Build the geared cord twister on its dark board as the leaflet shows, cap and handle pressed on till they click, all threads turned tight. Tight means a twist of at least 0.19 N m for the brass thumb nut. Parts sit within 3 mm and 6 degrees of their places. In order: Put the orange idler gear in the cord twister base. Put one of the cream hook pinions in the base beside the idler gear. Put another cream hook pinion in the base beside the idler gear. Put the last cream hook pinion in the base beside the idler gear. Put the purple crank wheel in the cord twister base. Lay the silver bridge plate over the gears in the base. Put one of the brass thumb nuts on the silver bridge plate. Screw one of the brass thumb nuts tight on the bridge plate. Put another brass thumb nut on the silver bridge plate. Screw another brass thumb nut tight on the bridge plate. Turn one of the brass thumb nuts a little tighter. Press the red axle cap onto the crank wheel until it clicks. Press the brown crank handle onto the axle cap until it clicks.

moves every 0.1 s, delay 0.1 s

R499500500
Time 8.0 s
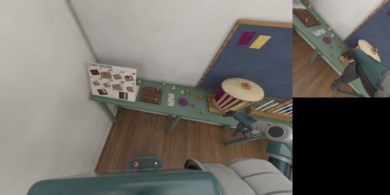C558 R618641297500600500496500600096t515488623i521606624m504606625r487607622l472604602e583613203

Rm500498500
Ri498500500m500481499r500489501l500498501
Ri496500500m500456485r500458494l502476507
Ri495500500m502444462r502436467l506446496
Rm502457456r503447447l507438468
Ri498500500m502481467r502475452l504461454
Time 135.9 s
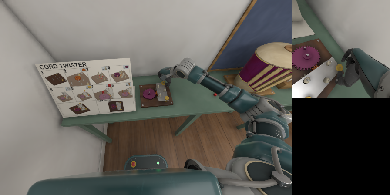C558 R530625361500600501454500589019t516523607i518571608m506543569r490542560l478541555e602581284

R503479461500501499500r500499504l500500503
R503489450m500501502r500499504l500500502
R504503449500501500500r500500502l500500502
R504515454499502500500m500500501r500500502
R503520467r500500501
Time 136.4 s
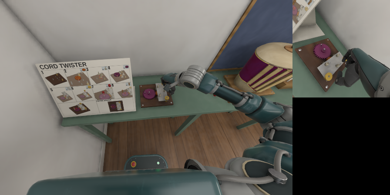C558 R532620340501600501455499589020t516523606i517571608m506544574r490540565l478539559e611576274

R502520480
R501517491
R500513496
R499509499
R499507499
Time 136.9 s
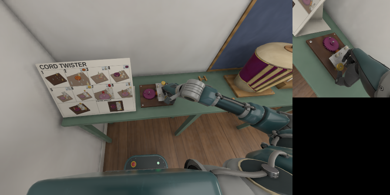C558 R533629332501600500456500590020t516523606i517571608m506544574r490540566l478539559e613578267

hold
hold
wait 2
R498499500t501503500i500497500
Rt501505500i500495500
Ri500495500
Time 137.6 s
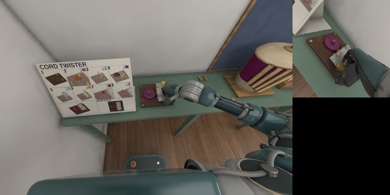C558 R532630333501600500456500590016t517525606i517569608m506544574r490540566l478539559e613578267

R499500499i501495500
Ri500495500
Rt500501500i500500499
Rt500502500
Rt500501499i501496498
Rt501508496i502488495m500500497r500500498l501500498
Rt502515493i504482492r500500497
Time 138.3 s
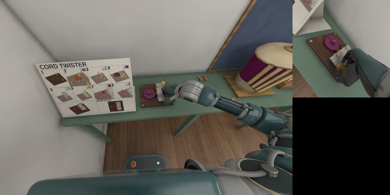C558 R532630333501600500456500590011t517529606i518565607m506544574r490540566l478539559e613578267

R499500499500502500500t502517492i504481490m500500497l501501497e501496501
R499499498500507500500t502519491i503481490m500500497r500500497e500500501
R499500498500513500500m500500497r500500497l501500498
R500500499500516500500m500500497l500500498
R500500499500517500500m500500497r500500497l500500498
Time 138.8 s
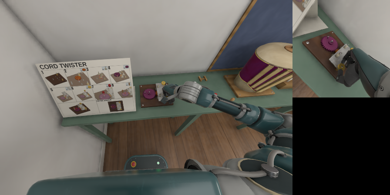C558 R532630333501600500467500595011t516529607i517565608m506544569r490540561l479540556e613579268

R500500499500517500500
R500500499501517500500m500500497r500501497l500501498
R500500498500516499500
R500500498500516499500t504519490m500500497r500501498l500501498
R500500499500517500500
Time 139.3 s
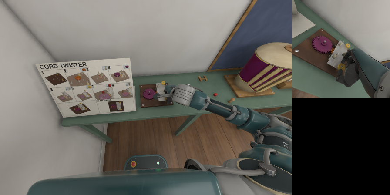C558 R532630333501600500496500600011t516529607i517565608m506544565r490541558l478541553e608585271

R500500498500517500500
R500500498500517500500m500501499r500501499l500501499
R500500498500517500500e488509509
R500500498500517500500
R500500498500516499500r499501499
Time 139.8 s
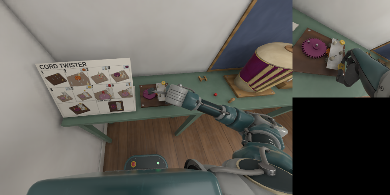C558 R532630332500600500526500597011t516529607i518565608m506545563r490542557l478542551e602591274

R500500498500512499500
R500500498500509499500
R500500498500507500500
R500500498500506500500
R500500498500506500500
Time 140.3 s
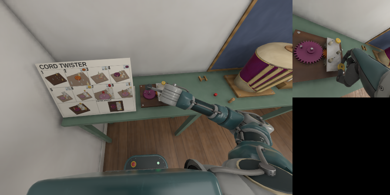C558 R533629332501600501543499590011t515529607i518565608m506545563r490543556l478542551e597595277

R500501498499506500500
R500501498499506500500
R500500498500506500500
R500500498500506499500
R500501498500506499500
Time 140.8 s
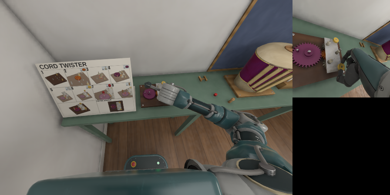C558 R533629333501600501551499586011t515529607i518564608m506545563r490543556l478542551e595597278

R500501498500506500500
R500500498500505500500
Rt507519490i503481490
R500501498499502500500
hold
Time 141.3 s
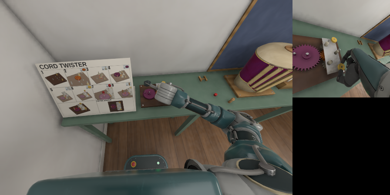C558 R533629333501600501557499582011t514529607i518564608m506545563r490543556l478542551e592599279

hold
R499500498t506515493i503485493
Rt502505498i501495498
Rt500499500i500501500
R499500498t499498500
Rt499497500i499502500
Rt499497501i499503500
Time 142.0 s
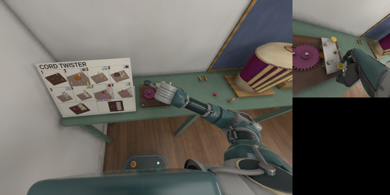C558 R533629332501600500558499581013t515528607i518566608m506545563r490543556l478542551e592599280

Rt499497500i499503500
hold
Rt501499499m500499504r500500503l501498502
R498499500t502500500m500499506r500499504l500499503
Rm500500507r500498507l501498505
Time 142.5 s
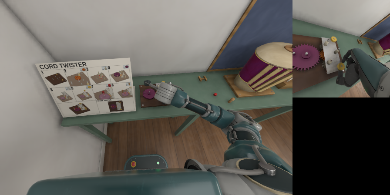C558 R532630332501600500558500581017t514524606i517569608m506544565r490542557l478541552e592599280

Rt502500500i500500499m500500506l500499503
Rm500500505r500501504l501498504
Rm500499504r500500502
R500495499r500500502l501499503
R500488499
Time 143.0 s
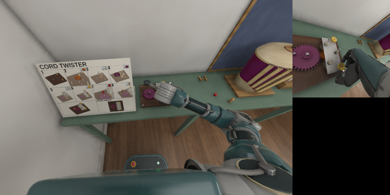C558 R532629333501600500558500581017t517524607i517569607m506543574r490541564l479539558e591599280

R502483501501499500500t500501500r500500501
R506484503501498501500r500499501
R516490504501498502500e519486492
R527497506e528482484
R539500506500499502500
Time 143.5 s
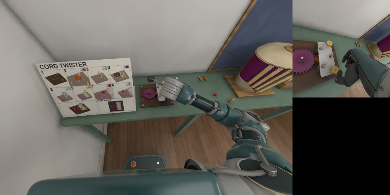C558 R539623335499600501556500583016t517525607i517569607m506543574r490540566l479539559e598594278

R548500506500500501500
R553498506
R555498506500501499500
R556500506
R556502506500501499500e526461471
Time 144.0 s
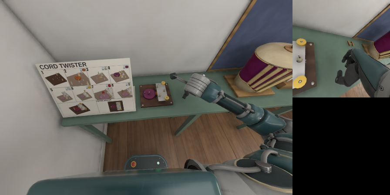C558 R566623338498600500557501582016t517525607i517569607m506543574r490540566l479539559e615579262

R556504507500501499500
R555505507
R555506507
R555506507500501499500
R553506507
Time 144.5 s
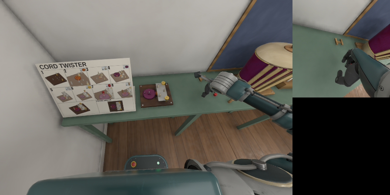C558 R595626342499600500558501582016t517525607i517569607m506543574r490540566l479539559e623562251

R547507506
R539506505
R528504503
R516502502
R506501500
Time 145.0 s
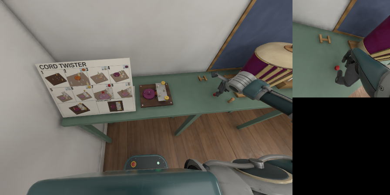C558 R613629344499600500558501581016t517525607i517569607m506543574r490540566l479539559e624558248

hold
hold
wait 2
R499505499
R499511499500500499500
R499517499
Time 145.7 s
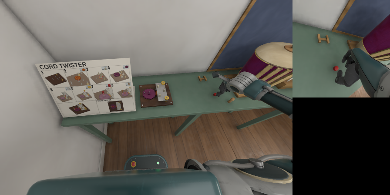C558 R614630344500600500558500581016t517525607i517569607m506543574r490540566l479539559e624558248

R499519499
R499517499
R498513499
hold
R499502498
